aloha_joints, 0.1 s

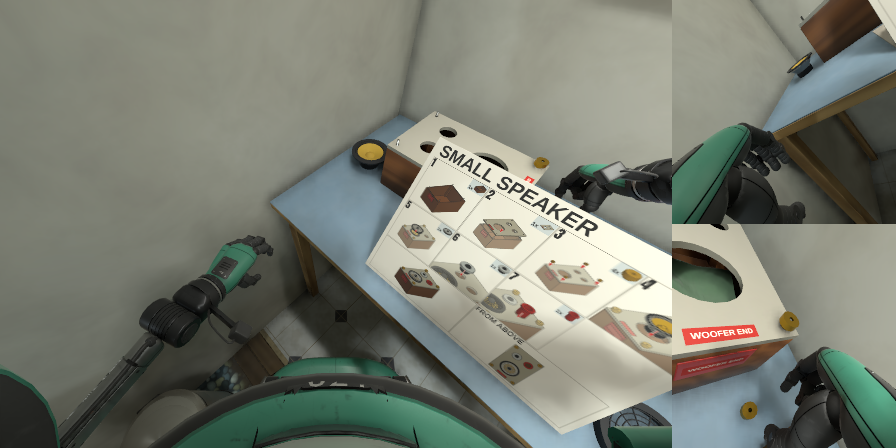R joints 80 96 -93 106 68 -38 29, 454 -498 101, -1 0 -100, 99 -14 0, 25, tips 14 19 124, 15 74 126, 6 44 74, -10 40 66, -21 39 59. L joints -31 33 -7 128 14 -22 7, 369 166 -6, 39 -15 -91, -84 35 -41, 46, tips 15 -17 124, 21 -77 125, 4 -77 125, -13 -77 121, -27 -79 109. Torso joints 264. Base. Head 0 50. Camera 122 -10 528, 56 1 -83, 0 -100 -1
[-0.549, 0.581, -0.127, 2.228, 0.247, -0.383, 0.131, 0.47, 0.015, -0.017, 0.124, 0.021, -0.077, 0.125, 0.004, -0.077, 0.125, -0.013, -0.077, 0.121, -0.027, -0.079, 0.109, 1.403, 1.680, -1.625, 1.847, 1.185, -0.659, 0.505, 0.26, 0.014, 0.019, 0.124, 0.015, 0.074, 0.126, 0.006, 0.044, 0.074, -0.010, 0.040, 0.066, -0.021, 0.039, 0.059, 0.264, 0.000, 0.000, 0.000, -0.002, 0.872]

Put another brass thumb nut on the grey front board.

[-0.549, 0.581, -0.127, 2.228, 0.247, -0.383, 0.131, 0.48, 0.015, -0.017, 0.124, 0.021, -0.078, 0.126, 0.004, -0.078, 0.125, -0.013, -0.077, 0.121, -0.028, -0.079, 0.109, 1.361, 1.639, -1.659, 1.812, 1.128, -0.589, 0.557, 0.26, 0.015, 0.019, 0.124, 0.015, 0.074, 0.126, 0.006, 0.044, 0.075, -0.010, 0.040, 0.065, -0.021, 0.039, 0.059, 0.264, 0.000, 0.000, 0.000, -0.002, 0.872]
